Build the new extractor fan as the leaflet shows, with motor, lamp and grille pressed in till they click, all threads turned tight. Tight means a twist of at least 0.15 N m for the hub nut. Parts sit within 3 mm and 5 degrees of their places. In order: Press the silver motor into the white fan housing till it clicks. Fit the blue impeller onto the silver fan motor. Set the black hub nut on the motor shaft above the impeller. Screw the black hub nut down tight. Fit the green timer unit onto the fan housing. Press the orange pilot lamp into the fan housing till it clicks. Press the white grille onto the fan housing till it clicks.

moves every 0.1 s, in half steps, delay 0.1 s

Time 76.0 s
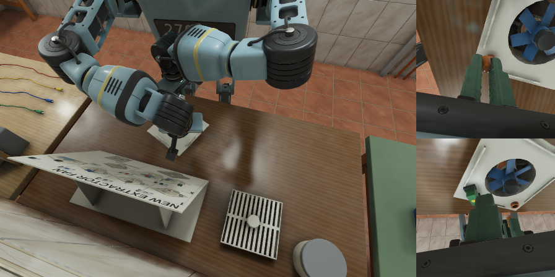C561 R478637336499591542400500498000e413580352 L469642367500600500440500420010e537569333

R493558516500488500500 L492500502
R497532506500494500500
hold
hold
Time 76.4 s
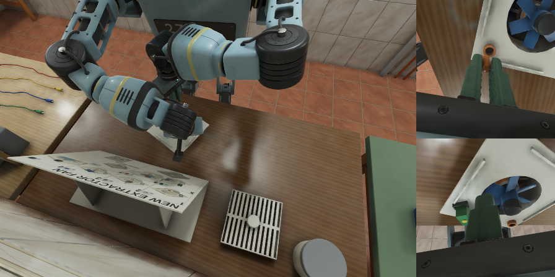C561 R476647340496591542400500491000e412586353 L467642368500600500438500422010e534569334

L500500500
hold
hold
R499500498
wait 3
R499504498 L497502495
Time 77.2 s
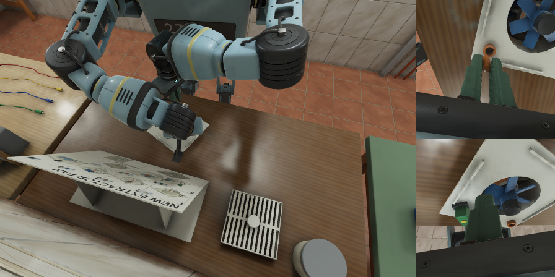C561 R476647339496591542400500491000e412586353 L467642368500600500438500422010e534569334

R499508498 L495506491
R500510500 L496518493
R500508500 L499528498
R500508500 L500526500
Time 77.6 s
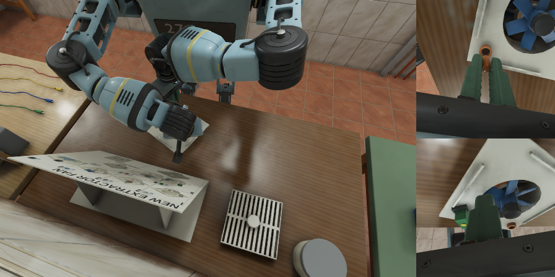C561 R476649339496591542400500491000e412587353 L466644367500600500438500422010e533571334

R500510500 L500518500
R500510500 L500516500e496502500
R500508500 L500518500
R498508501 L499518498
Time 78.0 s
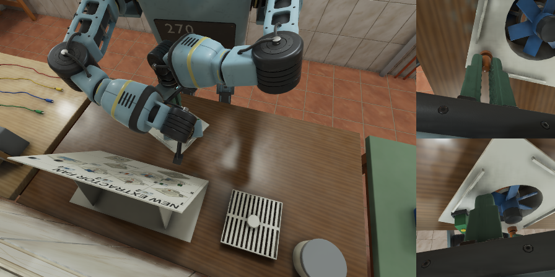C561 R476651339496591542400500491000e412588353 L466648367500600500438500422010e533573334

R500508500 L500516500
R500508500 L500520500
L500524500
L502524499500502500500
